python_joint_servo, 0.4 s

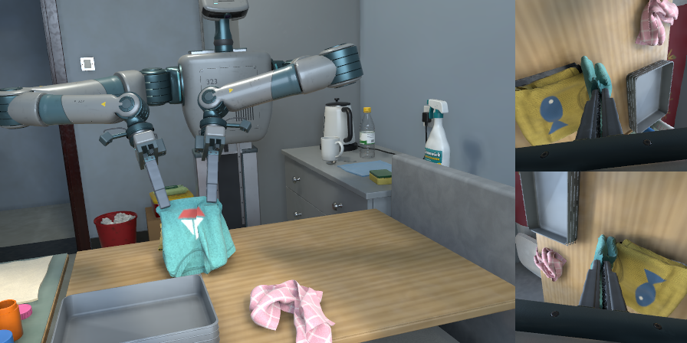R joints 85 63 -90 134 60 -67 -19, 563 -247 157, 48 21 -85, -86 -4 -50, 5. L joints 96 3 -102 112 59 -80 25, 557 -133 156, 50 -15 -85, 86 3 50, 4. Torso joints 678. Base. Camera 1679 -246 478, -95 20 -23, 21 98 -5
right.servo_j([1.477, 1.100, -1.573, 2.336, 1.041, -1.177, -0.331])
right.gripper.move(0.005)
left.servo_j([1.681, 0.050, -1.781, 1.963, 1.029, -1.392, 0.439])
left.gripper.move(0.004)
torso.move(0.678)
base.move(0.000, 0.000, 0.000)

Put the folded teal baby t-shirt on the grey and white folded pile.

right.servo_j([1.466, 1.119, -1.577, 2.381, 1.038, -1.190, -0.309])
right.gripper.move(0.000)
left.servo_j([1.672, 0.042, -1.778, 1.998, 1.036, -1.409, 0.477])
left.gripper.move(0.000)
